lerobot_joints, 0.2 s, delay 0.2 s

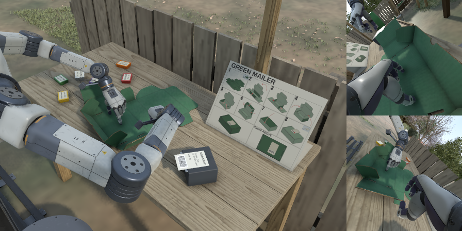R joints 55 56 -72 94 112 -43 -58, 528 -174 124, 7 23 -97, 29 93 24, 18, tips 17 24 107, 17 71 108, 6 43 74, -10 40 66, -21 39 60. L joints 55 39 -85 87 -86 45 126, 491 95 16, 1 -1 -100, -5 100 -1, 53, tips 16 1 124, 16 -90 126, 6 -44 72, -10 -41 64, -21 -39 59. Torso joints 768. Base. Camera 28 -958 956, 46 61 -64, 80 -61 -1
{"right_j1.pos": 54.5, "right_j2.pos": 55.6, "right_j3.pos": -72.4, "right_j4.pos": 94.0, "right_j5.pos": 111.8, "right_j6.pos": -42.6, "right_j7.pos": -57.7, "right_grip.pos": 19, "right_thumb_x.pos": 16.6, "right_thumb_y.pos": 23.6, "right_thumb_z.pos": 106.6, "right_index_x.pos": 17.0, "right_index_y.pos": 70.5, "right_index_z.pos": 107.9, "right_middle_x.pos": 6.3, "right_middle_y.pos": 43.4, "right_middle_z.pos": 74.4, "right_ring_x.pos": -9.9, "right_ring_y.pos": 40.2, "right_ring_z.pos": 66.2, "right_little_x.pos": -21.3, "right_little_y.pos": 39.0, "right_little_z.pos": 60.0, "left_j1.pos": 55.4, "left_j2.pos": 39.4, "left_j3.pos": -84.7, "left_j4.pos": 87.2, "left_j5.pos": -85.5, "left_j6.pos": 44.6, "left_j7.pos": 126.3, "left_grip.pos": 55, "left_thumb_x.pos": 15.8, "left_thumb_y.pos": 1.2, "left_thumb_z.pos": 124.1, "left_index_x.pos": 15.7, "left_index_y.pos": -90.2, "left_index_z.pos": 125.9, "left_middle_x.pos": 6.0, "left_middle_y.pos": -43.6, "left_middle_z.pos": 72.2, "left_ring_x.pos": -9.9, "left_ring_y.pos": -40.9, "left_ring_z.pos": 64.3, "left_little_x.pos": -21.3, "left_little_y.pos": -39.0, "left_little_z.pos": 58.6, "t1.pos": 767.9, "forward.pos": 0.0, "left.pos": 0.0, "turn_left.pos": 0.0}

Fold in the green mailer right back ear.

{"right_j1.pos": 54.6, "right_j2.pos": 49.6, "right_j3.pos": -71.7, "right_j4.pos": 84.3, "right_j5.pos": 112.7, "right_j6.pos": -45.3, "right_j7.pos": -61.7, "right_grip.pos": 19, "right_thumb_x.pos": 16.7, "right_thumb_y.pos": 24.1, "right_thumb_z.pos": 106.0, "right_index_x.pos": 17.2, "right_index_y.pos": 69.9, "right_index_z.pos": 107.4, "right_middle_x.pos": 6.3, "right_middle_y.pos": 43.3, "right_middle_z.pos": 74.4, "right_ring_x.pos": -10.0, "right_ring_y.pos": 40.2, "right_ring_z.pos": 66.2, "right_little_x.pos": -21.0, "right_little_y.pos": 39.0, "right_little_z.pos": 59.7, "left_j1.pos": 53.7, "left_j2.pos": 38.0, "left_j3.pos": -85.1, "left_j4.pos": 83.6, "left_j5.pos": -84.9, "left_j6.pos": 44.1, "left_j7.pos": 123.5, "left_grip.pos": 54, "left_thumb_x.pos": 14.8, "left_thumb_y.pos": -0.7, "left_thumb_z.pos": 124.5, "left_index_x.pos": 14.8, "left_index_y.pos": -93.1, "left_index_z.pos": 125.8, "left_middle_x.pos": 6.0, "left_middle_y.pos": -43.6, "left_middle_z.pos": 72.3, "left_ring_x.pos": -10.0, "left_ring_y.pos": -41.0, "left_ring_z.pos": 64.3, "left_little_x.pos": -21.0, "left_little_y.pos": -39.0, "left_little_z.pos": 58.8, "t1.pos": 766.3, "forward.pos": 0.0, "left.pos": 0.0, "turn_left.pos": 0.0}
